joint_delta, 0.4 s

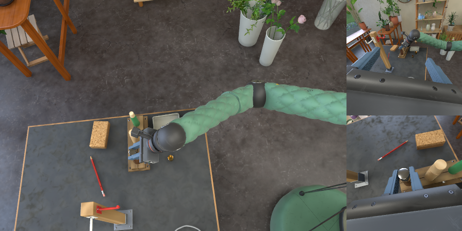R joints 54 26 -39 100 -151 85 34, 948 -126 1002, 72 10 -68, 14 -99 0, 25. L joints 62 70 -34 124 -68 43 -33, 669 253 1287, 47 -85 -23, -86 -38 -34, 110. Torso joints 609. Camera 692 138 1975, 12 -39 -91, -99 -11 -8

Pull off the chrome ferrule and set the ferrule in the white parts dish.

R520498504502511519498475 L499502501502501499500500
